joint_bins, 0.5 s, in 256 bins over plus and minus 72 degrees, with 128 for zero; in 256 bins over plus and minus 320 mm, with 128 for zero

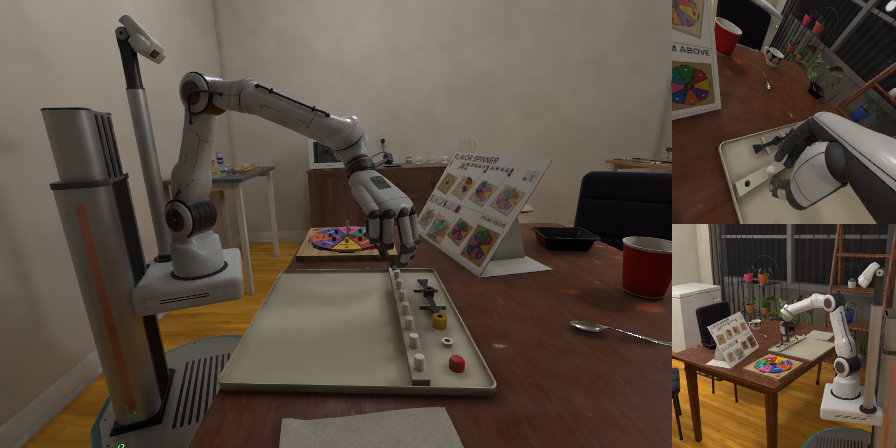R joints 38 13 100 -47 48 46, 516 -441 74, 0 0 -100, 24 -97 0, 28, tips 21 42 177, 34 91 178, 8 91 178, -14 57 94, -30 56 85. Torso joints 286. Base. Camera 214 -1045 336, 27 93 -26, 96 -29 -4

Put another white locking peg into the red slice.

127 131 127 127 126 131 52 128 128 128 128 128 128 128 128 128 128 128 128 128 128 128 128 128 128 128
